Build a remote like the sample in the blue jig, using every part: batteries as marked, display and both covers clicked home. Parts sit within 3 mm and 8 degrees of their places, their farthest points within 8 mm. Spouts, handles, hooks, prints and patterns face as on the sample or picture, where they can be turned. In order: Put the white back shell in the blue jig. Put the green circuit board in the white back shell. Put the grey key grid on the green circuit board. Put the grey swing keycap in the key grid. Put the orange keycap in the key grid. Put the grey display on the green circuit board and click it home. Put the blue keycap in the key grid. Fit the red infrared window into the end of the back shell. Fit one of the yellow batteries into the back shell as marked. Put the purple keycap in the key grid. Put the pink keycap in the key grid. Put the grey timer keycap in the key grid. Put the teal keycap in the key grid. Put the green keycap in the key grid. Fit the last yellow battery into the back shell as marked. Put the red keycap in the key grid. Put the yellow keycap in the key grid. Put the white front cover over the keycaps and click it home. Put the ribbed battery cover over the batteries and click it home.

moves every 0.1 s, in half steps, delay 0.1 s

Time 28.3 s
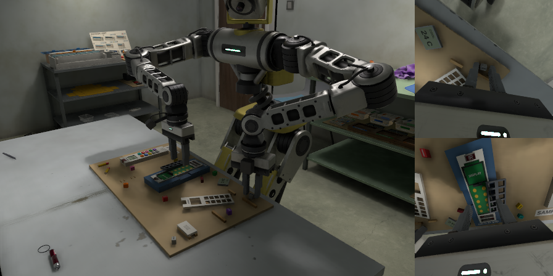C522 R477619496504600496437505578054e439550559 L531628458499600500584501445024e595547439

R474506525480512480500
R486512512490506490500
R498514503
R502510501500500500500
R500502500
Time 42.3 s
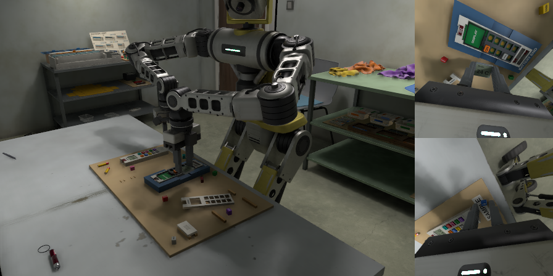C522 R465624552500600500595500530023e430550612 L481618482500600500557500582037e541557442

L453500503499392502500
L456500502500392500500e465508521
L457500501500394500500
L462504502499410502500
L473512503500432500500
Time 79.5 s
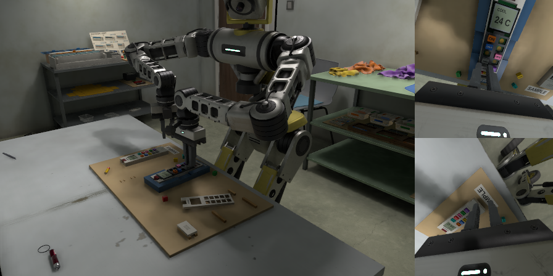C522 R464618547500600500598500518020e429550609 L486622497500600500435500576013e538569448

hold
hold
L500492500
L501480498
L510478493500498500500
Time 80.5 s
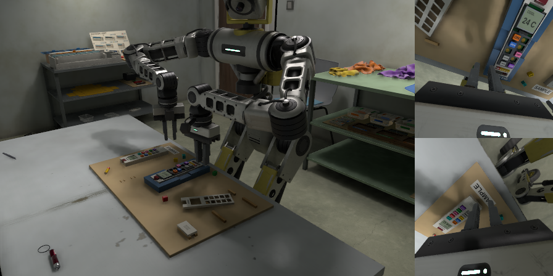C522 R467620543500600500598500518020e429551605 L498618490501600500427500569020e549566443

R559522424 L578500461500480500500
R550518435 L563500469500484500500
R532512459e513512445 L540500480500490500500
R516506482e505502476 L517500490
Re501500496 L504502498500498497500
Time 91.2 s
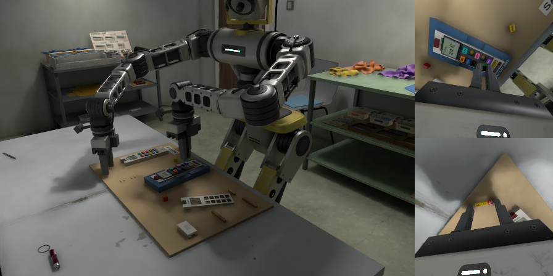C522 R417629504500600500501500600047e434555571 L481617498500600499566500575010e532559447

L494518501
L500514500
hold
L500500500
hold
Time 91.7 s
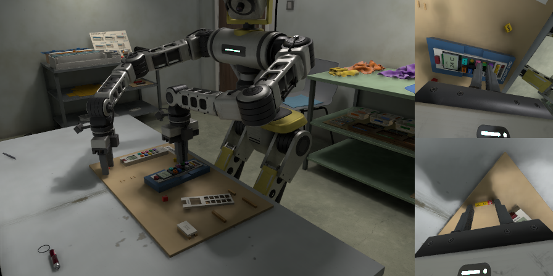C522 R417629504500600500501500600047e434555571 L479620499500600499577500564010e530560449

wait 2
L500502500
L500506500
L500508500
L502508501
hold
L500502500
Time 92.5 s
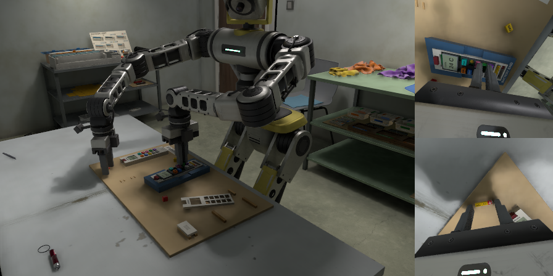C522 R417629504500600500501500600047e434555571 L479622499500600499577500564010e530560449

hold
hold
R500500500500500500478 L500500500500500500511
hold
hold
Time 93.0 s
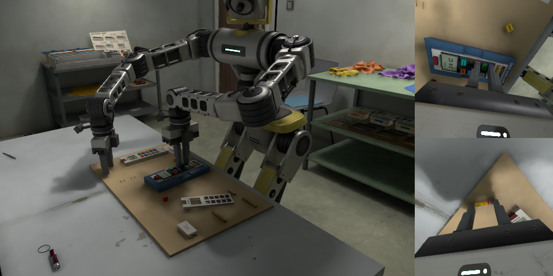C522 R417629504500600500501500600037e434555571 L479622499500600499577500564021e531560449

hold
L500498500
L500488500
L500478497500504500500
L496482482500522500500
L492492464502544501500
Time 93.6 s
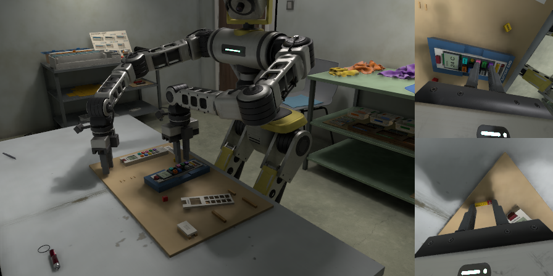C522 R417629504500600500501500600036e434555571 L479619498500600499579500562021e530559449

L486498445502570501500
R500494500 L484498431500588500500
R500462500 L481500424500596500500
R504432501500498500500 L483500425500598500500
R532440501500490500500 L483500425499598502500
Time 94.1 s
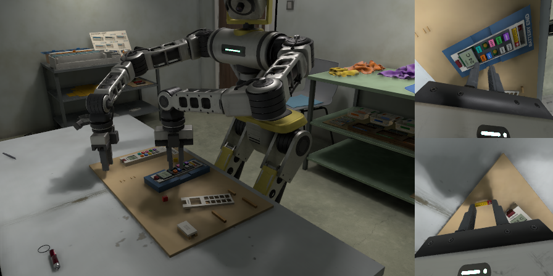C522 R417622504500600500501500600036e432552573 L475619480500600500599500486021e536553444

R566470501500482500500 L483500425499598502500
R599490504500474500500 L481500424500598500500
R622496503501466498500 L482500427500596500500
R635500502501462498500 L485506439500582500500
R636500501501462498500e508494476 L489514454500562500500
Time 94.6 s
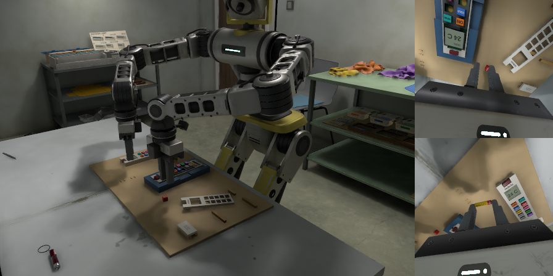C522 R440618504500600500479500598036e431549575 L470619462499600501560501420021e539551442

R638500502500464500500 L493526475500536500500
R635500502500464500500 L499532492
R636502504501462498500 L500522500
R632502503501464498500 L500508500
R612504503500470500500
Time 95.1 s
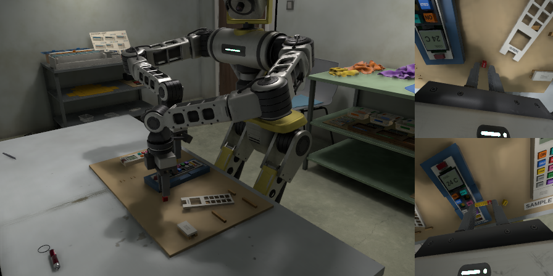C522 R477618505500600500447500585036e435550565 L469624458500600501541501409021e538553443

R583510502500478500500
R544520500501488498500
R514524501
R500516500
R498506499498500499500
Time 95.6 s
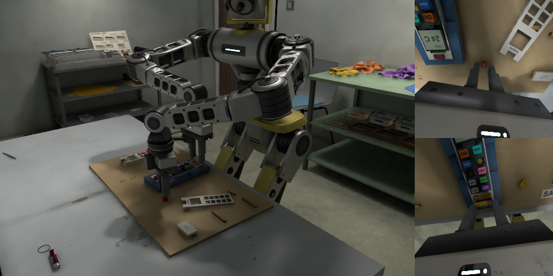C522 R491622505500600501436499577036e442553555 L469624458500600501542501409021e538553443

hold
hold
R500502500 L500510500500498500500
R499504502 L500518500500496500500
R499506502
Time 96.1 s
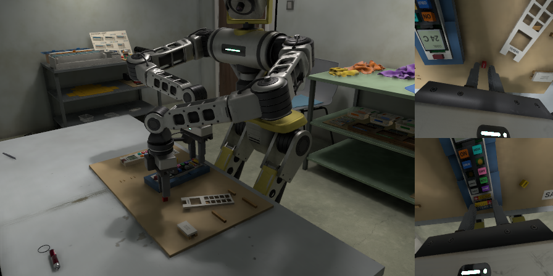C522 R491623505500600500436500577036e442553555 L469626458500600501542501409021e538553443

R500506500 L500506500
R501504498 L500506500
R502502497 L500510500
R501502498
L500502500
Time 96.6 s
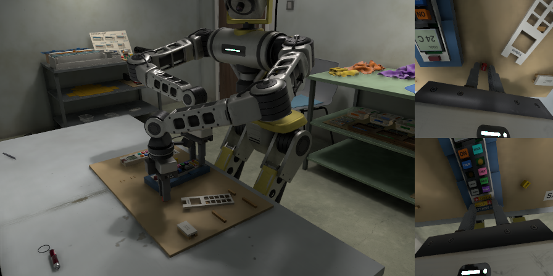C522 R491624505500600500436500577036e442554555 L469628458500600501543501410021e538555443

R500502500
hold
hold
R500502500500500500510
R500502500500500500505
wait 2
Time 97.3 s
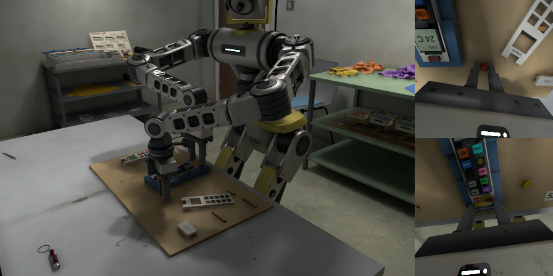C522 R491624505500600500436500577041e442554555 L469628458500600501543501410021e538555443

R500494500
R500488500
R500488500
R500494500
R500498500
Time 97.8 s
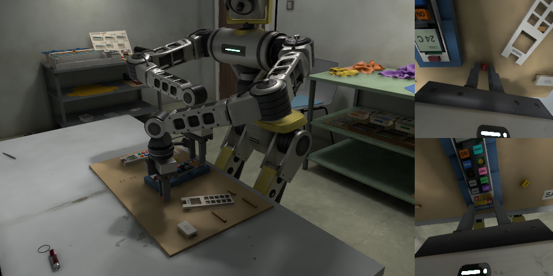C522 R492622505500600500436500577041e442553555 L469628458500600501543501410021e538555443

hold
hold
R500500500500500500473
hold
hold
hold
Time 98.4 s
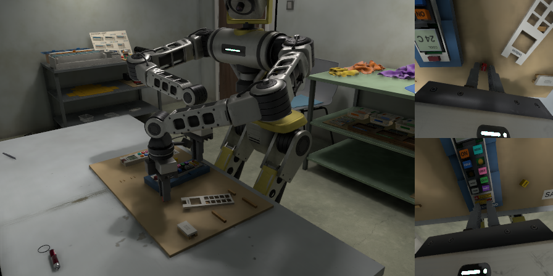C522 R492622505500600500436500577014e442553555 L469628458500600501543501410021e538555443

R498500499
R494502498
R492504497
R497506498
R500508500
R500514500
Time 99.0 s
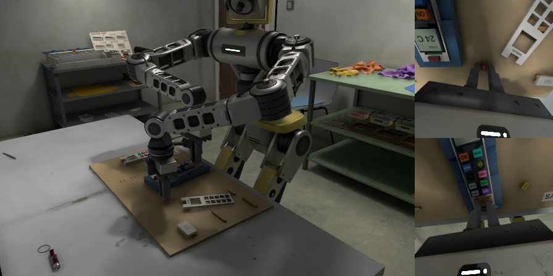C522 R491623504501600500436500577014e442554555 L469628458500600501543501410021e538555443

R500518500
R500524500
R499526502
R499532502
R499536502
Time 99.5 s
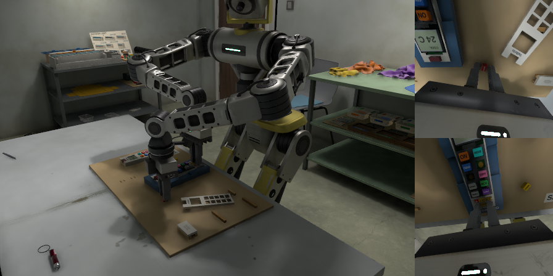C522 R491624504500600500436500577015e442554555 L469628458500600501543501410021e538555443

hold
R499530502 L498502499500500500500
R499520502
R499510502
R499504502
R499500502
hold
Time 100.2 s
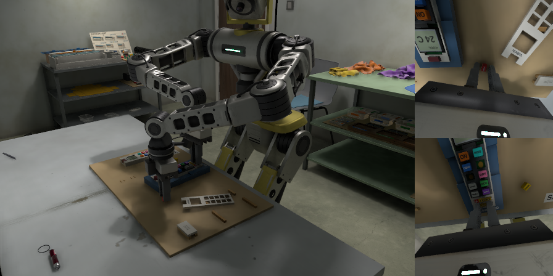C522 R491624504500600500436500577015e442554555 L469628458500600500543501410021e538555443

hold
hold
hold
R500500500500500500509 L500500500500500500488
hold
hold
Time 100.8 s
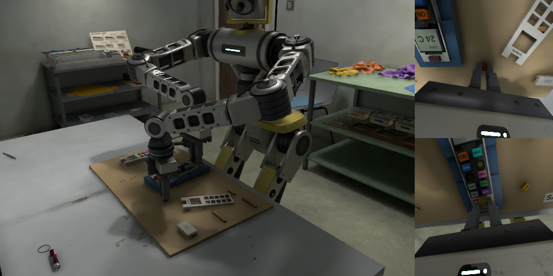C522 R490624504500600500436500577023e442554555 L469628458500600501543501410010e538555443

L500502500500500500497
hold
R500488500
R500470500 L500500500
R488468513500490500500 L500478500
R467480535500474500500 L500442500
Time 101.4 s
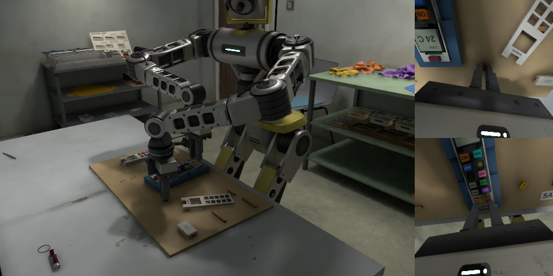C522 R490620505500600500435500576023e441553556 L469628458500600501543501410009e538555443

R441492561500456500500 L500434510500486500500
R419498579500440500500 L504458525500464500500
R409500590500430500500 L504484542500440500500
R407500596502428501500 L506496556500420500500
R418500584502436501500 L507500565500408500500
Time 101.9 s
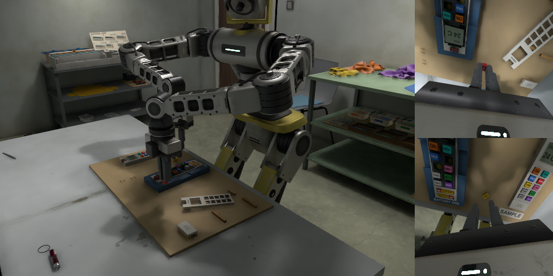C522 R472618523500600500407500536023e431547576 L470617464499600500569501428009e538550442

R436500567500448500500 L507502568501402498500
R459500542500466500500 L507502568501402498500e479506512
R481500519 L507500568500404500500
L507500565500404500500
R500500500502500501500 L509502566500402500500
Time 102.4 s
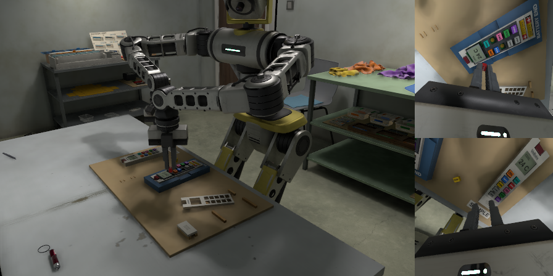C522 R460618536500600499400500505023e427543598 L472617484500600500599500516009e533553445

L506502559500412500500
L504506548500430500500
R501502498 L503512530500456500500
L502518511
L502516501500496500500
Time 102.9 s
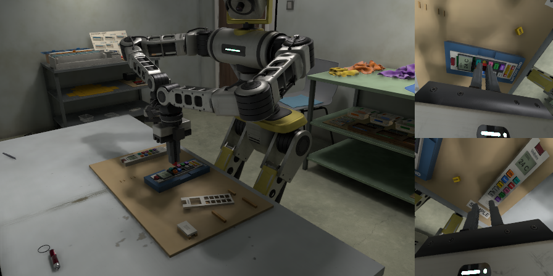C522 R460619536500600500400500504023e427543597 L473619494500600499577501563009e529557449

hold
hold
hold
L499504502
L499506502
L500508500
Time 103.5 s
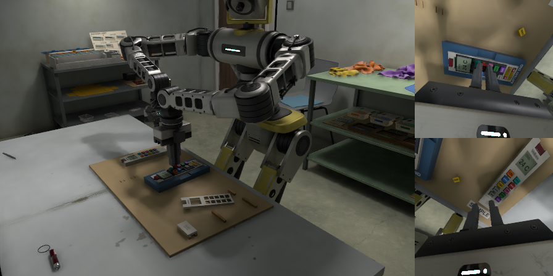C522 R460619536500600500400500505023e427543597 L473621494500600499577501564009e529558449

L500508500
L500506500
hold
hold
L500502500500498500540
L500500500500498500540
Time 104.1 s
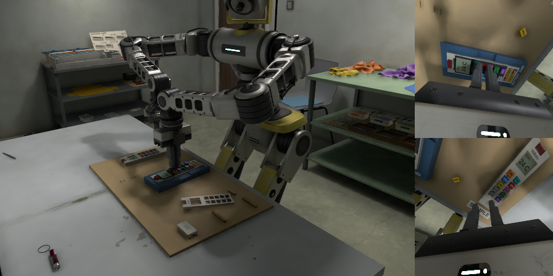C522 R460619536500600500400500505023e427543597 L473622494500600499577501564009e529558449

L500500500500500500540
L500500500500500500518
hold
hold
L500498500
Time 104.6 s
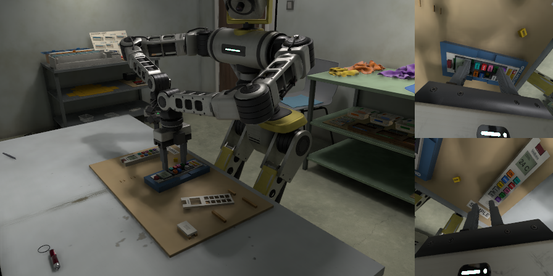C522 R460619536500600500400500505023e427543597 L473622494500600499576501564061e529559449

L500488500
R502500497 L504478495500498500500
R512506484 L515482479502484501500
R525512466 L531490458502468501500
R540518450 L550498432500450503500
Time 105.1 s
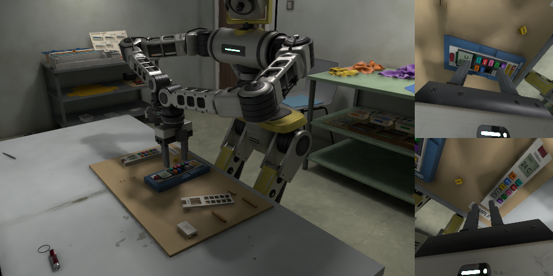C522 R461619534500600500400500505023e427543595 L476619491499600500571501570061e531557448

R548522438 L562500416500436503500
R544520443 L568500411500430503500
R534516458 L569500409500430503500
R519508477 L569500409499430502500
L567502413499432502500
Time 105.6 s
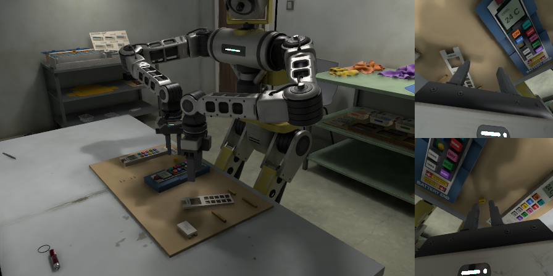C522 R472624521500600500400500504023e431549577 L492618469497600499519502598061e555556438

L555506426499444502500
L542514444499458502500
L523526469500476500500
L507532490
L500522500498500499500
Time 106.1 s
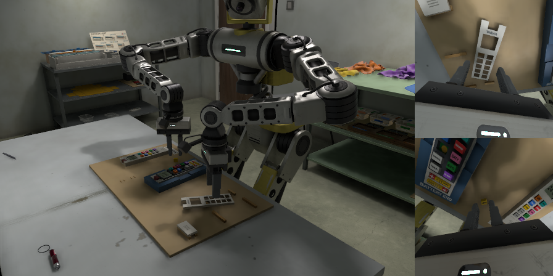C522 R472624520500600500400500505023e431549576 L503622454496600497480502598061e574555436

hold
hold
hold
hold
R500512500 L500514500e496498499
R500522500 L500528500
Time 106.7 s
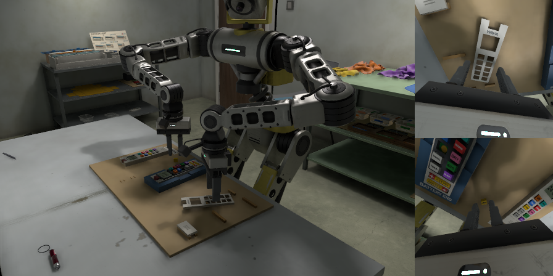C522 R472624520500600500400500505023e431549576 L503624454497600497480503598061e573556436

R500522500 L498528499
R498514499 L500518500
L502510501
hold
L500500500
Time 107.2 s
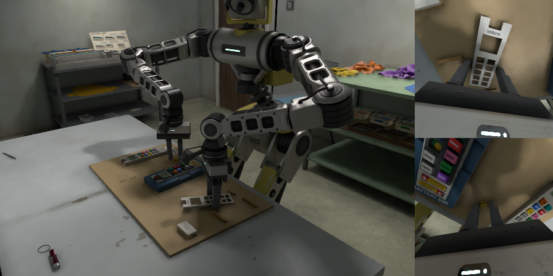C522 R472628520500600500400500505023e431551576 L503630454497600497480503598061e572557436

hold
hold
hold
R500500500500500500487
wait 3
R500480500500500500497
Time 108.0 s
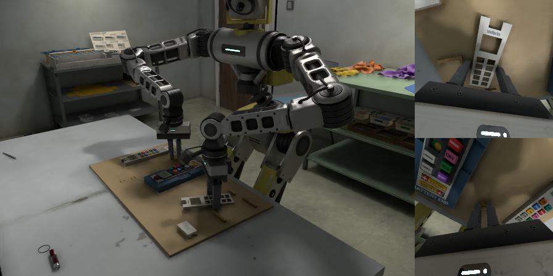C522 R472628520500600500400500505013e431551576 L503630454497600497480503598061e572557436

R500444500500500500506
R505434486500514500500e499458487
R514454458500536500500e510476463
R523480425500564500500
R532494397500588500500
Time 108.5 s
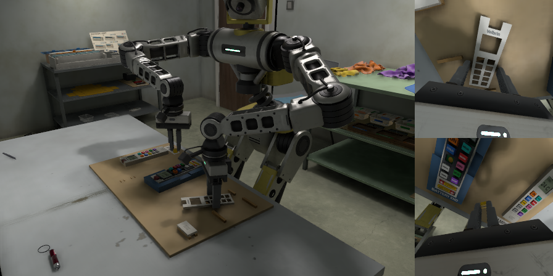C522 R473618516500600500401500517013e432545573 L503630454497600497480503598061e572557436

R534502393500590500500
R529506410498576499500
R518512441497552500500 L500500500
R507518473
R502518494
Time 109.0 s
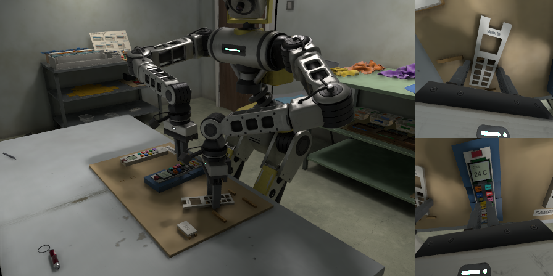C522 R480618493500600501434500575013e443550553 L503630454497600497480503598061e572557437

hold
R499502502500500500500
R499500502
hold
R500502500
R500506500
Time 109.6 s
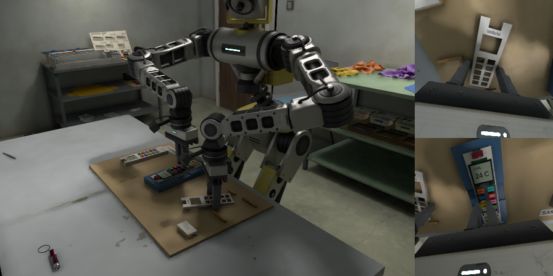C522 R480620492500600500436500577013e443551552 L503630454497600497480503598061e572557437

R500510500
R500510500
R500506500
hold
hold
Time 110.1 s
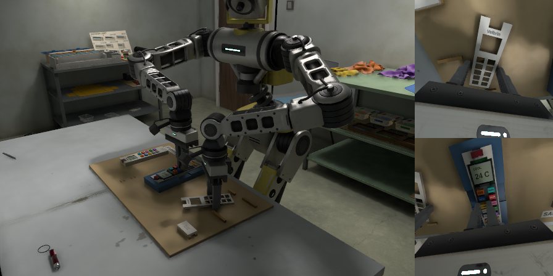C522 R480622492500600500436500577013e443552552 L503630454497600497480503598061e572557437

R500500500500500500540 L500500500500502500478
R500500500500500500540
R500500500500500500540 L500500500500500500500
R500500500500500500540
R500500500500500500540
